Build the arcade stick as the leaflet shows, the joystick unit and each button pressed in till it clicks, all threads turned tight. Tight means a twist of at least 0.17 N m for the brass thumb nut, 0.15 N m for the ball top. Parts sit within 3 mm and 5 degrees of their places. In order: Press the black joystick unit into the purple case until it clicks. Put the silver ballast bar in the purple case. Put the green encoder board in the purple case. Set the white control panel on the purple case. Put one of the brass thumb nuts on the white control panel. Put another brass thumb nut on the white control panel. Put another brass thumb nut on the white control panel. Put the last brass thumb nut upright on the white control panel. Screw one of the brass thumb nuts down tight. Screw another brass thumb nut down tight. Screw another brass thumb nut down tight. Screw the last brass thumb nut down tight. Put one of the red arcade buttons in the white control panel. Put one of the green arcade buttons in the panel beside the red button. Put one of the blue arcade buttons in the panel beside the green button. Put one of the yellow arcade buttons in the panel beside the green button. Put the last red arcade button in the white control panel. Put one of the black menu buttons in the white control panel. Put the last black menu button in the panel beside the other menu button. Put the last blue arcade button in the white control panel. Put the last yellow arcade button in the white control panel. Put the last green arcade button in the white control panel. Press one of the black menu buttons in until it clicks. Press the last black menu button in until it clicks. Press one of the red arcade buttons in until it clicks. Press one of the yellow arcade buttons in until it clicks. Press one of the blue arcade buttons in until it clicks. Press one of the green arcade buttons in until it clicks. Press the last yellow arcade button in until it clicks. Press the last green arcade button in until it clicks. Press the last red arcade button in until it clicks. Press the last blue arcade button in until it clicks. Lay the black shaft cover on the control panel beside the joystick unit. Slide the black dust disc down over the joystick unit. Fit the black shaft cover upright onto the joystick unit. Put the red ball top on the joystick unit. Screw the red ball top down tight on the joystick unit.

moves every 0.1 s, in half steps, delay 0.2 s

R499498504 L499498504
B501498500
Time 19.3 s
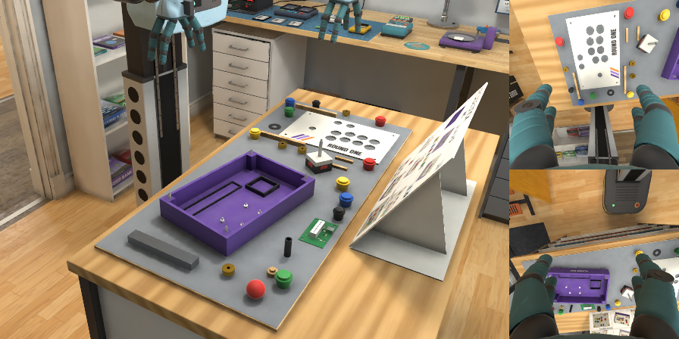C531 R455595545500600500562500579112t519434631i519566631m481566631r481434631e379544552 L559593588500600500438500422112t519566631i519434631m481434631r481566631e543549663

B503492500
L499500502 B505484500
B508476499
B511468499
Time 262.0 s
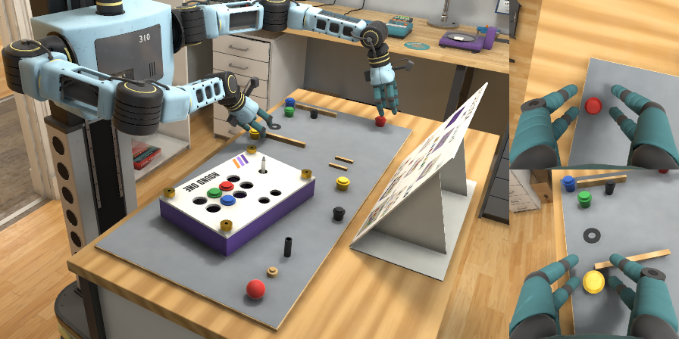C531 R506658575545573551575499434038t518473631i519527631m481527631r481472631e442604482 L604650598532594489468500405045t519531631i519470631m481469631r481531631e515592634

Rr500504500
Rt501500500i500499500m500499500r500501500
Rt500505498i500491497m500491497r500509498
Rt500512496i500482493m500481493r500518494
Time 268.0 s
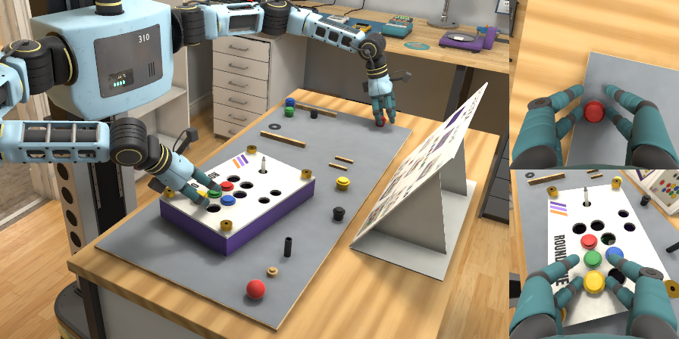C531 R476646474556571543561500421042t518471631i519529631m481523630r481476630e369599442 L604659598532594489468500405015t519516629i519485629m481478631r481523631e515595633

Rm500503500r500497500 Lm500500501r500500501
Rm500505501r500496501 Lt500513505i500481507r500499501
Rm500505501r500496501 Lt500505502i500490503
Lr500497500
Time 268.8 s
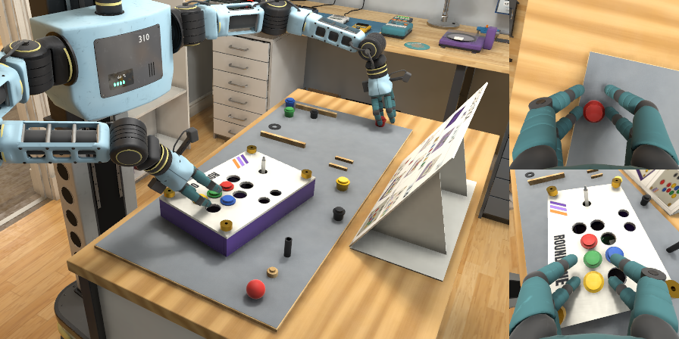C531 R475645474556571543561500421044t518470631i519530631m481529631r481471631e369599442 L603658598532594489468500405026t519521631i519479631m481477632r481524632e515594634

R465446462 L425454423r500495499
R459450451 L409450405
R459460451 L398450392m500505498
R466470459 L396452389
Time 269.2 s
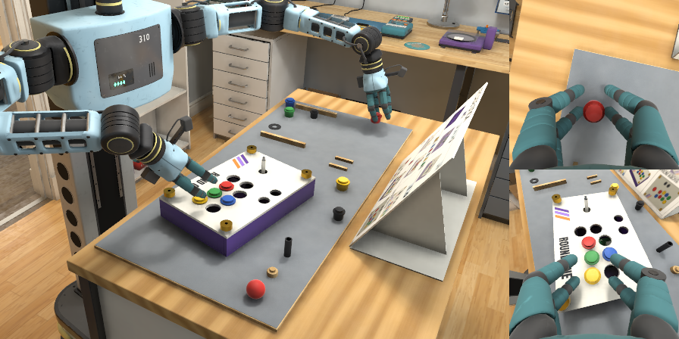C531 R471637470556571542561499421044t518470631i519530631m481530631r481470631e363597443 L594651588533594489468500405026t519521631i519479631m481477632r481523632e512593638

R477482472 L395456387r500495498e512484479
L394456387m500506498r500494498e516474469
L394460387m500506499e522474456
L391460386e525476446
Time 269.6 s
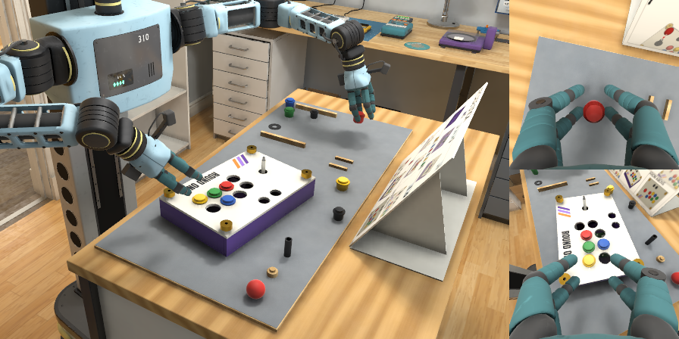C531 R466632463556571543561499421044t518470631i519530631m481530631r481470631e359596444 L575642568533594489468500405026t519521631i519479631m481477631r481523632e513590636

L391462386e528470430
L391466386r500494498
R496498501 L390468384m500507498r500493498
L392470384
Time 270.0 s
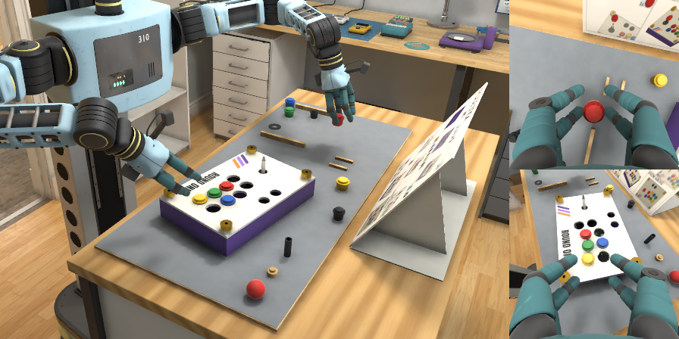C531 R466632463555571543561500421044t518470631i519530631m481530631r481470631e359596444 L557635547533594489469500405026t519521631i519479631m481477631r481523631e518585625

L390472384m500508498
L391476386
L391482386500500500500e497470374
L390486384r500493498e485470369
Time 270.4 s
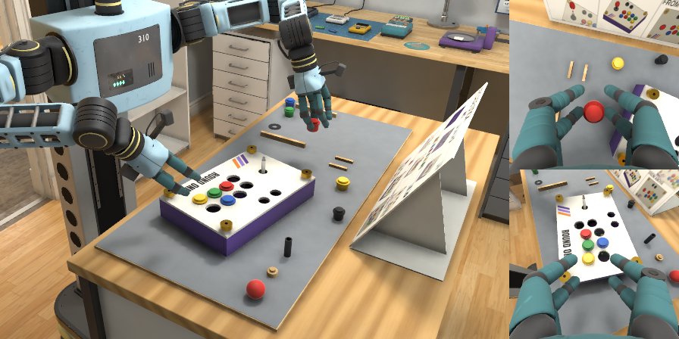C531 R466632463555571543561500421044t518470631i519530631m481530631r481470631e359596444 L537630526533594489469500405026t519521631i519479631m481477631r481522631e521580606

L391494386m500509498
L391504386r500492498
L401520395
L412536408
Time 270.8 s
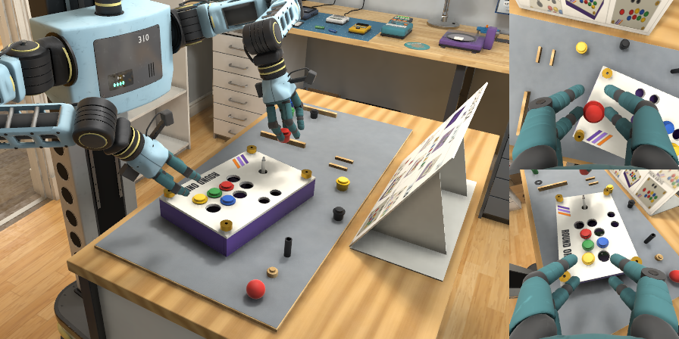C531 R466632462555571543561500421044t518470631i519530631m481530631r481470631e359596444 L518628505533594490469501405026t519521631i519479631m481477631r481523631e517575582

L436550434m500509498
L461554461
L483544483r500491498
Lm500510498
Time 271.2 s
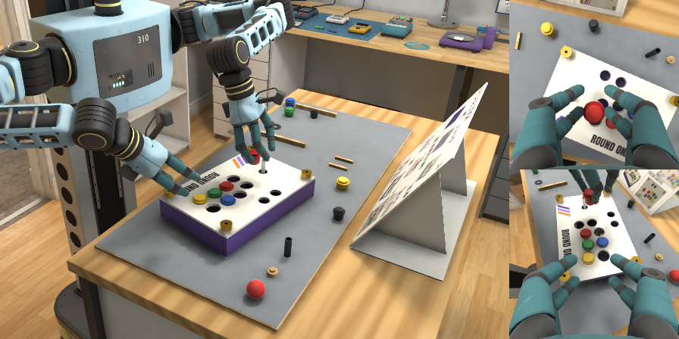C531 R466632462556571543561500421044t518470631i519530631m481530631r481470631e359596444 L503635489533594490469501405026t519521631i519479631m481477631r481523631e511578566

hold
hold
L499500503r500490498
hold
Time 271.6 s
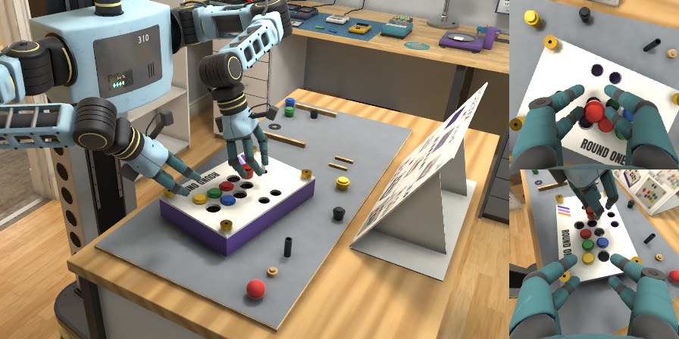C531 R466632462556571543561500421044t518470631i519530631m481530631r481470631e359596444 L502639488533594489469500405026t519521631i519479631m481478632r481523631e511580565

hold
Lm500510497r500489497
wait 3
Lr500488497
R501500504 L502500506
R502498506 L503500508r500488496
Lm500511496
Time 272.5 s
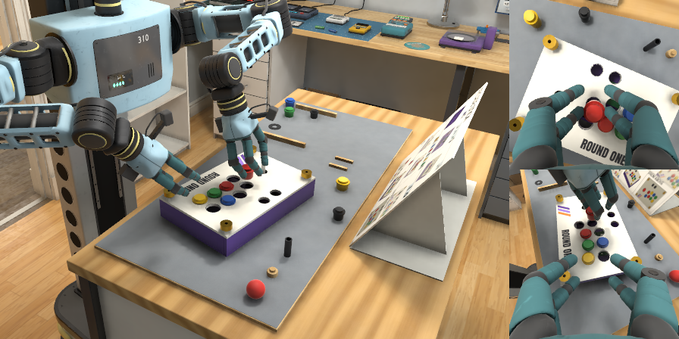C531 R466632462556571543561500421044t518470631i519530631m481530631r481470631e359596444 L502639488533594489468500405026t519521631i519479631m481478632r481523632e511580565

R500498506
Lr500488496
hold
Lm500512496
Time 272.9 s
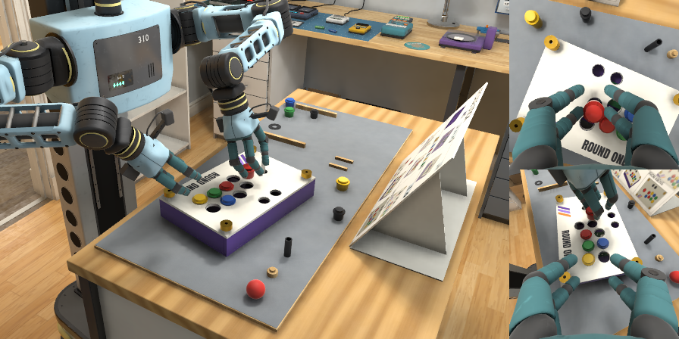C531 R466632463556571543561500421044t518470631i519530631m481530631r481470631e359596444 L502640488533594489469500405026t519521631i519479631m481477631r481522631e511580566

L499506503
L498518501
L497526499
L498526501m500513496
L499522503
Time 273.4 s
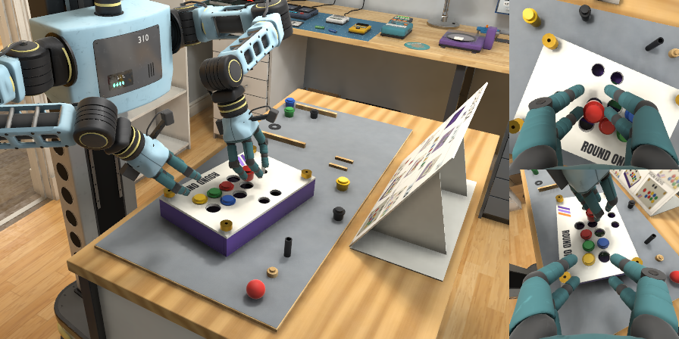C531 R466632463556571543561500421044t518470631i519530631m481530631r481470631e359596444 L502642488533594489468500405026t519521631i519479631m481477631r481522631e511581565

L499518504
L499514504
L499512503
L499508503t500509500i500491500m500504497r500497497
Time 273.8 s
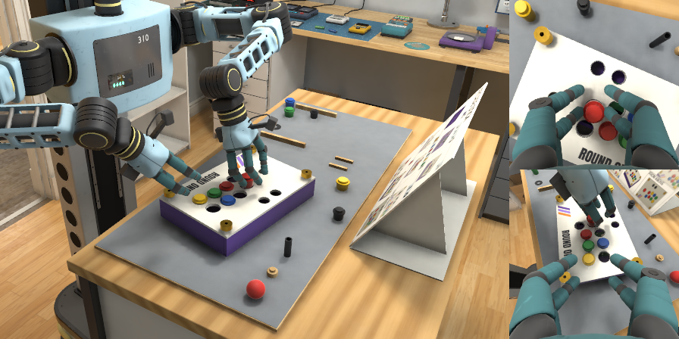C531 R466632463556571543561500421044t518470631i519530631m481530631r481470631e359596444 L502646488533594489469500405026t519521631i519479631m481478631r481522631e511583565

L499506503m500503497r500498497
Lm500501498r500499497
Li500496500m500500499r500500499
Lm500499500r500501500
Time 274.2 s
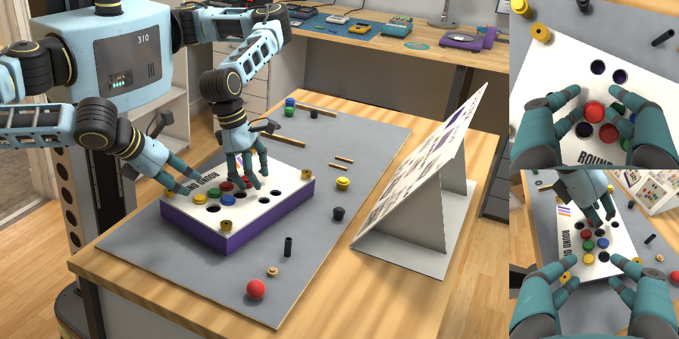C531 R466632463556571543561500421044t518470631i519530631m481530631r481470631e359596444 L502647488533594489468500405042t519530631i519472631m481477629r481523629e511583564

Lm500498500r500502500
Lm500497501r500503501
Lm500496501r500504501
Lm500495501r500505501
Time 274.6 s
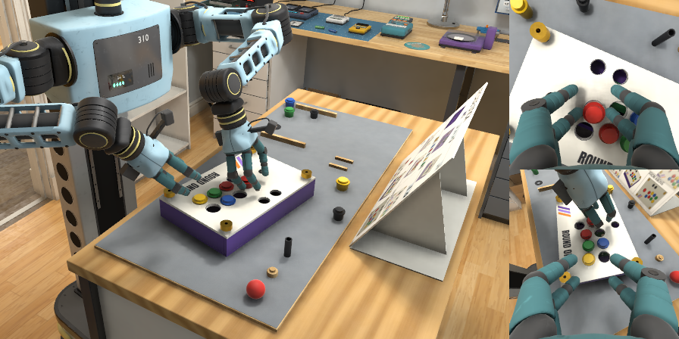C531 R466632463556571543561500421044t518470631i519530631m481530631r481470631e359596444 L502647488533594489468500405044t519530631i519470631m481475630r481525629e511583564

L501492502m500496501r500504501
L503474503
L519460500497504499500
L546456492497510497500
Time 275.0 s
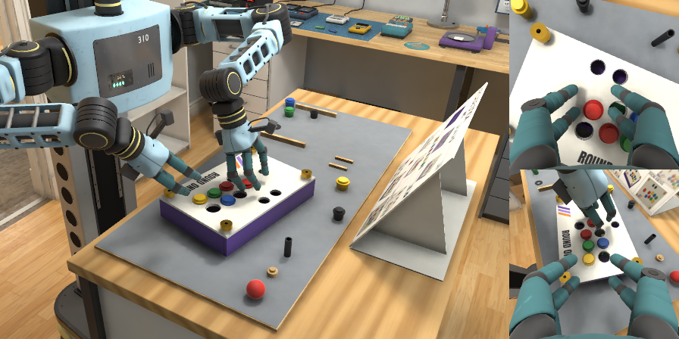C531 R466632463556571543561500421044t518470631i519530631m481530631r481470631e359596444 L502646488533594489468500405044t519530631i519470631m481471631r481529631e511583565

L576466486496516495500
L600482481495520491500
L610496480492524490500
L610506480491528488500
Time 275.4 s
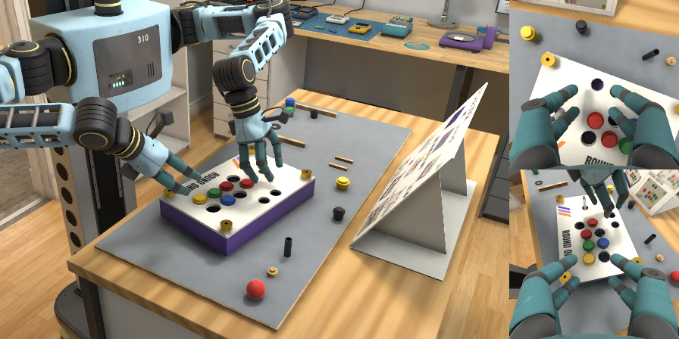C531 R466632463556571543561500421044t518470631i519530631m481530631r481470631e359596444 L514640485534593485461499408044t519530631i519470631m481470631r481530631e513581568

L608514480491528488500t500497500i500504500m500504500r500496500
L605518479491528486500t500489497i500516496m500517496r500484496
L605524479491526486500t500495499i500507499m500508499r500493499
L601528481491524486500t500501501i500498501m500498501r500502501
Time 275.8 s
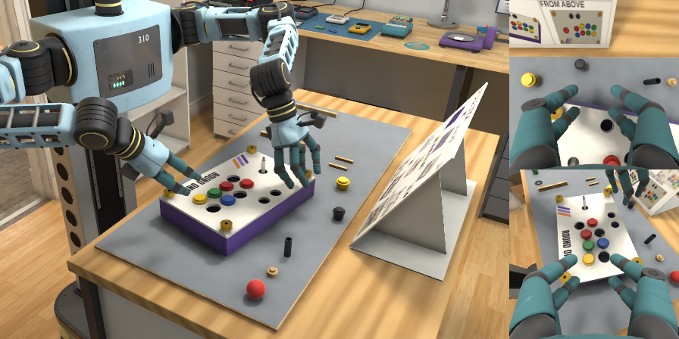C531 R466632463556571543561500421044t518470631i519530631m481530631r481470631e359596444 L533642480536590475446499416037t519527631i519474630m481474631r481526630e515585571

L588534485493520488500t500505502m500492502
L566534489495514491500
L542528493
L520518497r500501500
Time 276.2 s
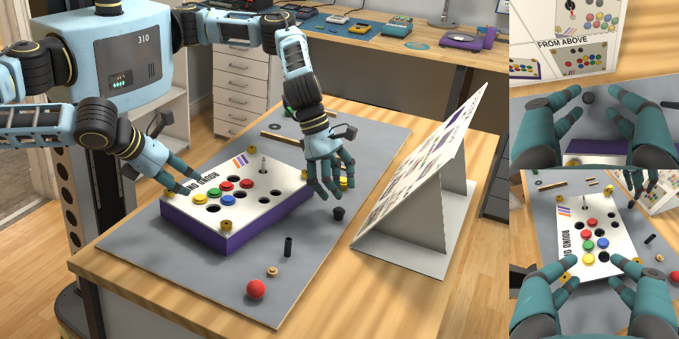C531 R466632463556571543561500421044t518470631i519530631m481530631r481470631e359596444 L550647477538586467435500424038t519528631i519473631m481474631r481527631e516590570

hold
hold
hold
L499524503499500498500
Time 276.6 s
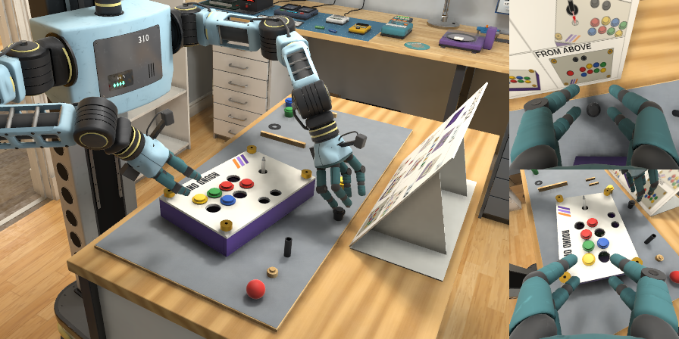C531 R466632463556571543561500421044t518470631i519530631m481530631r481470631e359596444 L552650476539586466434500425040t519528631i519472631m481472631r481528631e515592570

L501546502
L501550504499502498500
L501532504
L499516504
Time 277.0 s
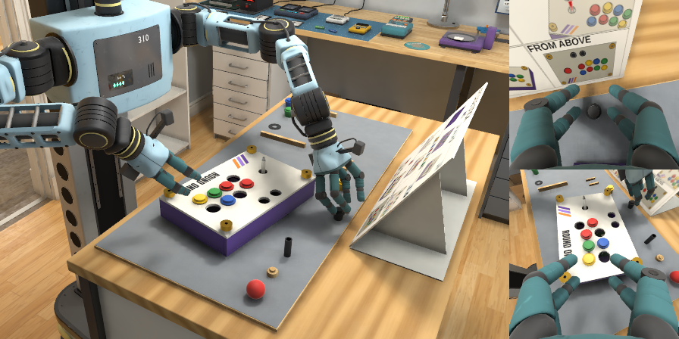C531 R466632463556571543561500421044t518470631i519530631m481530631r481470631e359596444 L553656476539585466434500425040t519528631i519472631m481472631r481528631e515595569

R499498503
hold
Lt500495500i500505500m500505500r500495500
hold
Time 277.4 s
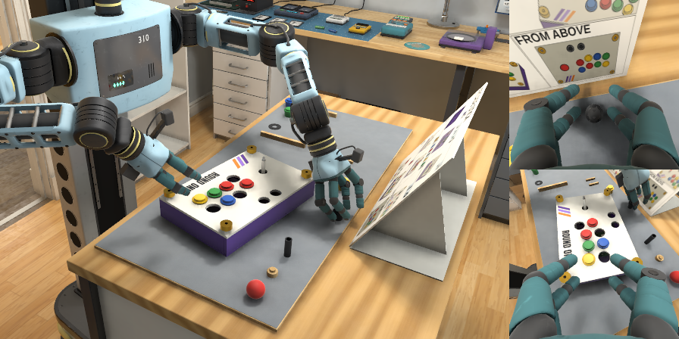C531 R466632463556571543561500421044t518470631i519530631m481530631r481470631e359596444 L553658476540585465434500425040t519528631i519472631m481472631r481528631e515596569

L499500503t500495500i500505500m500505500r500495500
Lt500495500i500506500m500505500r500495500
Lt500499500i500502500m500501500r500499500
Lt500491497i500514496m500514496r500486496
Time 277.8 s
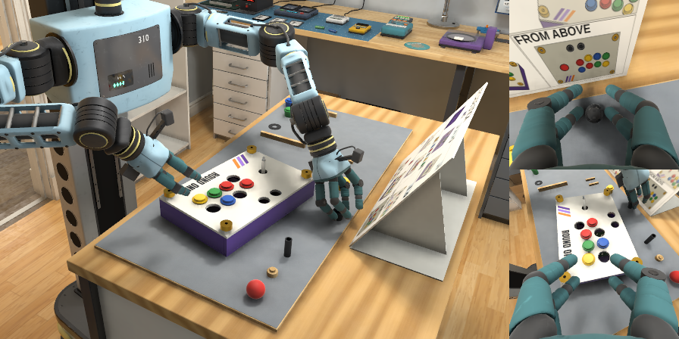C531 R466632463556571543561500421044t518470631i519530631m481530631r481470631e359596444 L553658476540585465434500425029t519522631i519477631m481478631r481523631e515596569

Lt500498500i500503500m500503500r500497500
Lt500489496i500517494m500517494r500483494
Lt500483492i500525486m500530485r500470485
Lt500502501i500496501m500501500r500499500
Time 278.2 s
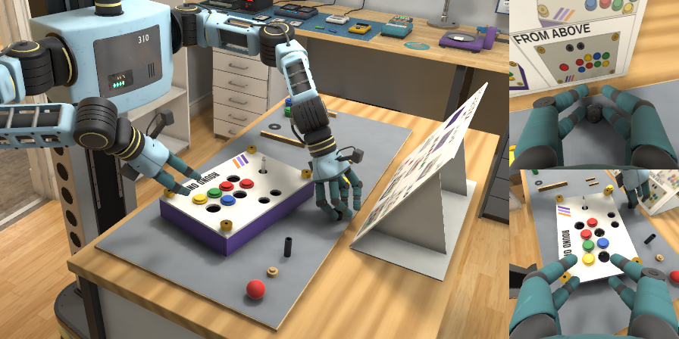C531 R466632463556571543561500421044t518470631i519530631m481530631r481470631e359596444 L553658476540585465434500425015t519517630i519486630m481481631r481520631e515596569

hold
hold
Lr500498500
L499492503m500502500
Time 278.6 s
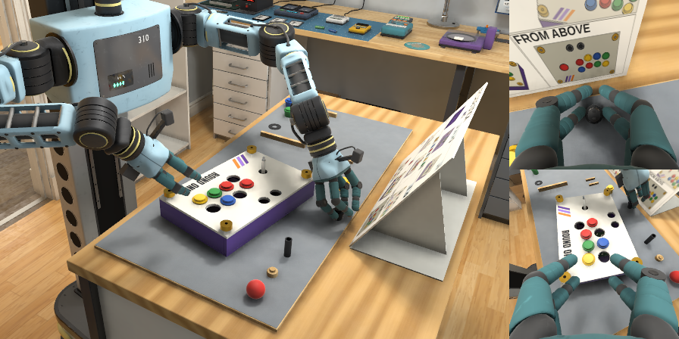C531 R466632463556571543561500421044t518470631i519530631m481530631r481470631e359596444 L553658476540585465434500425016t519517631i519485630m481480631r481520631e515596569

L495474504r500497500
L482454504m500503500e502472506
L456434507e505456513
L428426511m500504499r500496499
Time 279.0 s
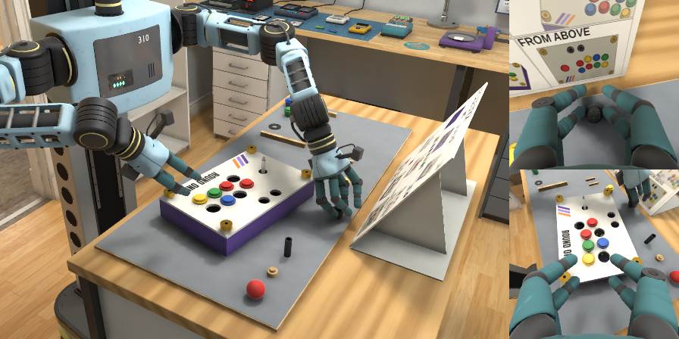C531 R466632463556571543561500421044t518470631i519530631m481530631r481470631e359596444 L552655476540585465434500425020t519518631i519482631m481480632r481520632e516594570

L403428514
L388438515500498500500
L382452515m500504498
L388466515r500495498
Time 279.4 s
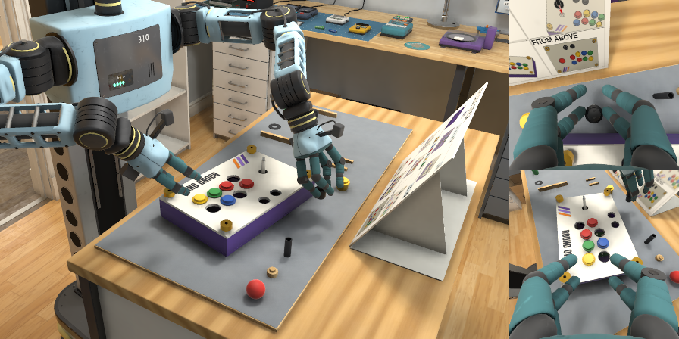C531 R466632463556571543561500421044t518470631i519530631m481530631r481470631e359596444 L536642478540584465434500425020t519518631i519482631m481480632r481520632e516585573

L409484514m500505498
L434498511
L462504507
hold
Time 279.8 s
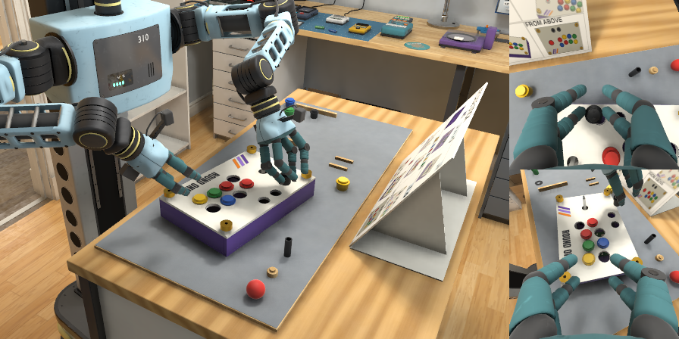C531 R466632463556571543561500421044t518470631i519530631m481530631r481470631e359596444 L519638480541584465434500425020t519518631i519482631m481480631r481519631e516581573

Lm500506499r500495499
hold
Lr500494499
Lr500494498
Lm500506498
hold
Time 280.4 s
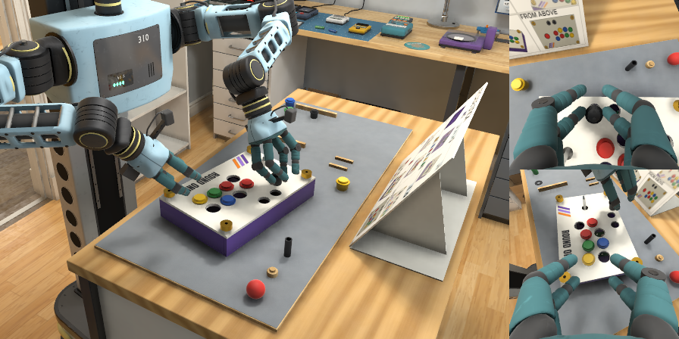C531 R466632463556571543561500421044t518470631i519530631m481530631r481470631e359596444 L517639480540585465434500425020t519518631i519482631m481481631r481520632e515581573

Lm500507498r500494498
Lr500493498
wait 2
L500512500501500504500m500507498
L500526500504500505500
L500530500r500492498
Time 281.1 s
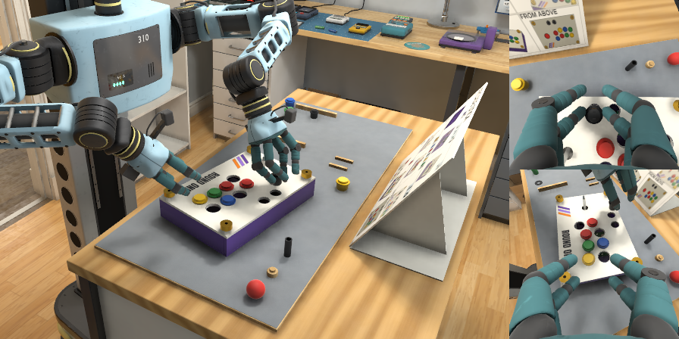C531 R466632463556571543561500421044t518470631i519530631m481530631r481470631e359596444 L517639480540585465434500425020t519518631i519482631m481481631r481520631e515581572

L501524502
L501518502m500508498
L499514503
L499512503
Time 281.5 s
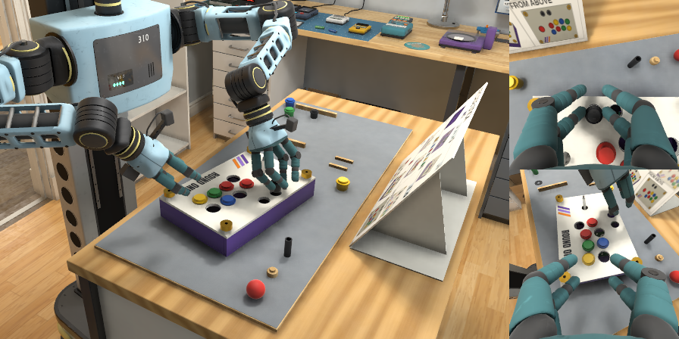C531 R466632463556571543561500421044t518470631i519530631m481530631r481470631e359596444 L518644479538586467434500425020t519518631i519482631m481481631r481519631e515584571

L499510503t500506500i500493500m500502498r500498498
L499508504t500509500i500491500m500498498r500502498
Lm500496498r500503498
Lm500496499r500504499
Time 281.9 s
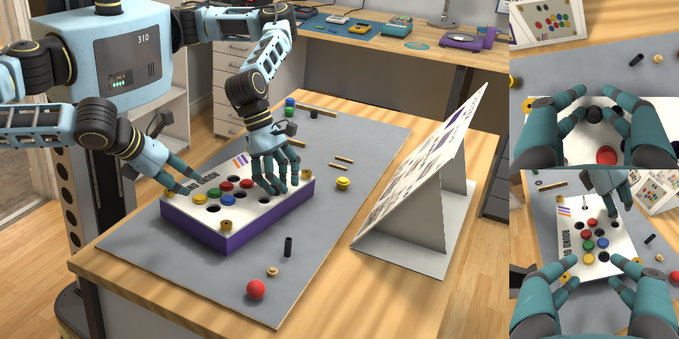C531 R466632463556571543561500421044t518470631i519530631m481530631r481470631e359596444 L517646479538586467434500425025t519521631i519479631m481480631r481520631e515585571

L501500502m500495500r500505500
Lm500496501r500505501
Lm500497501
Lm500498501r500502501
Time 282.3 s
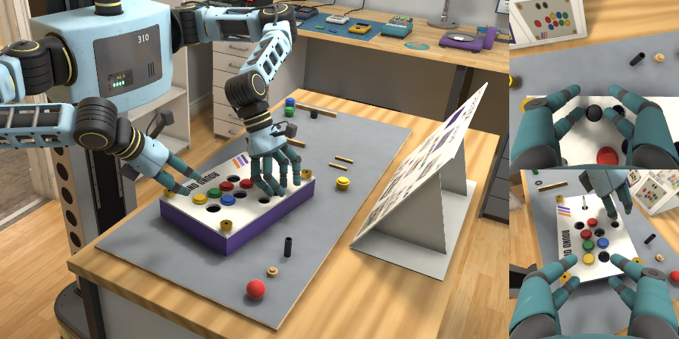C531 R466632463556571543561500421044t518470631i519530631m481530631r481470631e359596444 L517647479538586467434500425038t519527631i519473631m481476630r481524630e515585571

L499496504
L500478506
L503458514
L510448541500504500500
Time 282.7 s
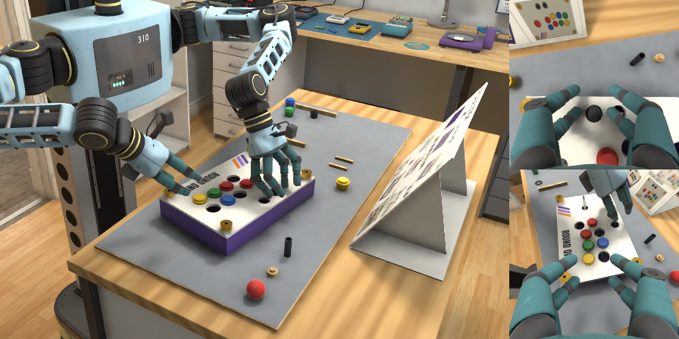C531 R466632463556571543561500421044t518470631i519530631m481530631r481470631e359596444 L518646480538586467434500425038t519527631i519473631m481473631r481527631e515584571

L518448574503506501500
L526458603503510503500
L533472620506510504500t500501500i500499500m500499500r500501500e526486618
L533486628506512504500e518494627
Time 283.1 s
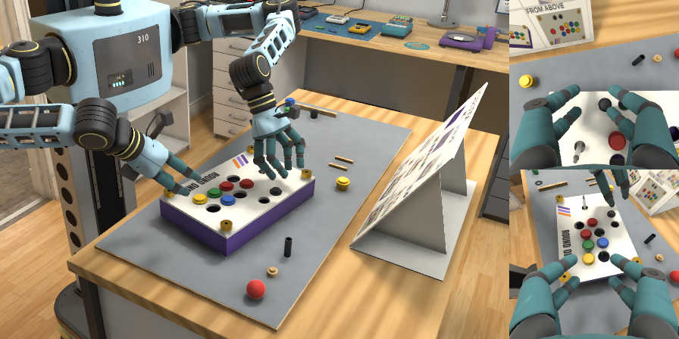C531 R466632463556571543561500421044t518470631i519530631m481530631r481470631e359596444 L520637490537587466432500427038t519527631i519473631m481473631r481527631e519580583

L534494630508514504500
L534500630508516504500m500499500
L534504630508516504500
L534508630508516505500
